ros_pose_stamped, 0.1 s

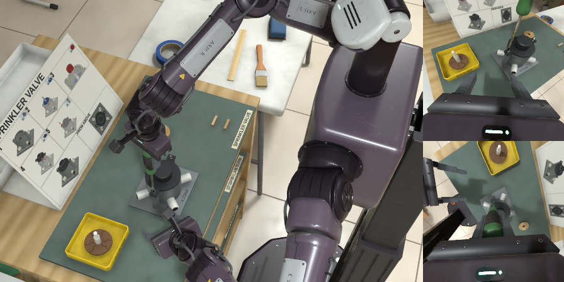R 490 115 256, 1 -1 -100, 93 -36 1, 29. L 423 218 130, 63 -43 -65, -57 -82 0, 76. Base. Camera 91 801 1434, 19 -55 -81, -94 -35 1
right_pose: {position: {x: 0.4899, y: 0.1146, z: 0.2557}, orientation: {x: 0.824, y: 0.567, z: 0.001, w: 0.004}}
right_gripper: {position: 0.0289}
left_pose: {position: {x: 0.4227, y: 0.2182, z: 0.1303}, orientation: {x: 0.866, y: -0.270, z: 0.402, w: 0.123}}
left_gripper: {position: 0.0756}
base: {forward: 0.0000, left: 0.0000, turn_left: 0.000}

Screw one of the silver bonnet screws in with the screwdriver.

right_pose: {position: {x: 0.4899, y: 0.1146, z: 0.2557}, orientation: {x: 0.780, y: 0.626, z: 0.000, w: 0.004}}
right_gripper: {position: 0.0003}
left_pose: {position: {x: 0.4225, y: 0.2180, z: 0.1305}, orientation: {x: 0.866, y: -0.270, z: 0.402, w: 0.123}}
base: {forward: -0.0001, left: -0.0001, turn_left: 0.000}
